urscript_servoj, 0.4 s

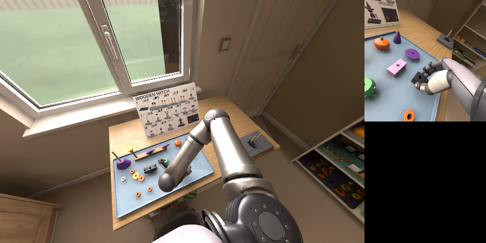R joints 89 24 44 126 55 97 30, 348 -128 56, 37 1 -93, 2 -100 0, 19, tips 13 23 104, 19 55 105, 5 55 105, -9 34 51. Torso joints 827. Base. Head -23 49. Camera 123 -32 718, 61 -26 -75, -40 -92 0
servoj([1.5581, 0.4178, 0.7707, 2.1945, 0.9547, 1.6874, 0.5200])
rq_move(194)
set_thumb([0.013, 0.023, 0.104])
set_index([0.019, 0.055, 0.105])
set_middle([0.005, 0.055, 0.105])
set_ring([-0.009, 0.034, 0.051])
set_torso([0.827])
set_base([0.000, 0.000, 0.0000])
set_head([-0.4081, 0.8485])

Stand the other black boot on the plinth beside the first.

servoj([1.8174, 0.7581, 0.6017, 2.2794, 0.8307, 1.5480, 0.2519])
rq_move(241)
set_thumb([0.014, 0.037, 0.100])
set_index([0.019, 0.049, 0.103])
set_middle([0.005, 0.048, 0.102])
set_ring([-0.009, 0.035, 0.049])
set_torso([0.830])
set_base([0.000, 0.000, -0.0001])
set_head([-0.4092, 0.8485])
